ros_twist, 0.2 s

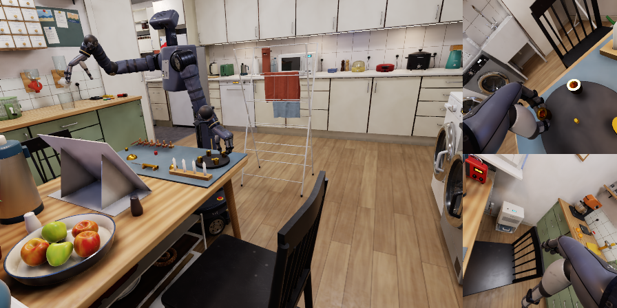R 607 -59 1188, 0 0 -100, 100 0 0, 96, tips 15 -12 123, 21 106 124, 4 106 125, -13 107 122, -28 104 102. L 99 645 801, -1 0 -100, 41 -91 0, 18, tips 16 -27 125, 24 -61 126, 6 -59 125, -10 -41 64, -21 -39 58. Base. Camera 719 1753 1270, -48 -80 -35, -84 53 -7

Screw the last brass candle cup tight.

right_twist: {linear: {x: 0.000, y: 0.000, z: 0.000}, angular: {x: 0.00, y: 0.00, z: 0.00}}
right_gripper: {position: 0.096}
right_thumb: {thumb_x: 0.000, thumb_y: 0.000, thumb_z: 0.000}
right_index: {index_x: 0.000, index_y: 0.000, index_z: 0.000}
right_middle: {middle_x: 0.000, middle_y: 0.000, middle_z: 0.000}
right_ring: {ring_x: 0.000, ring_y: 0.000, ring_z: 0.000}
right_little: {little_x: 0.000, little_y: 0.000, little_z: 0.000}
left_twist: {linear: {x: 0.000, y: 0.002, z: -0.002}, angular: {x: 0.00, y: -0.01, z: -2.21}}
left_gripper: {position: 0.003}
left_thumb: {thumb_x: -0.002, thumb_y: 0.007, thumb_z: -0.001}
left_index: {index_x: -0.001, index_y: 0.007, index_z: -0.005}
left_middle: {middle_x: 0.000, middle_y: 0.007, middle_z: -0.002}
left_ring: {ring_x: 0.000, ring_y: -0.003, ring_z: -0.009}
left_little: {little_x: 0.000, little_y: -0.003, little_z: -0.009}
cmd_vel: {linear: {x: 0.000, y: 0.000}, angular: {z: 0.00}}
